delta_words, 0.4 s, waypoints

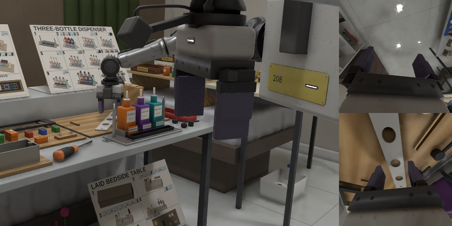R -218 345 1480, 0 100 0, 99 0 -10, 57. L 50 106 444, 0 100 0, -38 0 93, 94. Base. Camera 400, 1 23 97, 100 -4 0

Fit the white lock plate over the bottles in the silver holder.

R down 27 near 1 tipaway 2 B500500500
